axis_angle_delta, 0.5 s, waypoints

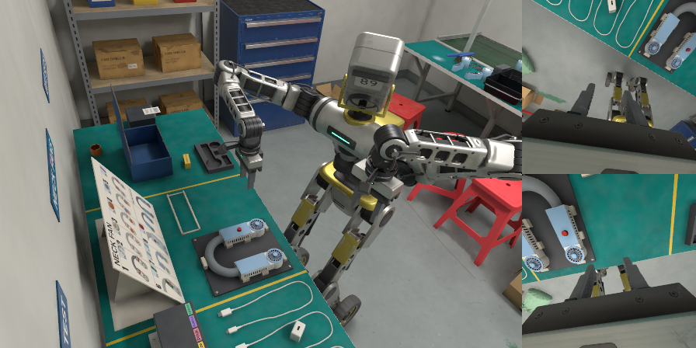R 369 -150 156, 0 0 -100, -26 -97 0, 50. L 328 259 332, 0 0 -100, 0 -100 0, 50. Base. Camera 980 554 983, -53 -55 -65, -76 64 8

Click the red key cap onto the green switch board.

right position: -0.6 -0.7 0.6; rotation: -0.37 0.93 0.05 0.3
left position: 0.0 0.0 0.0; rotation: 0.84 -0.47 -0.26 0.1
base: 0.0 0.0 0.0
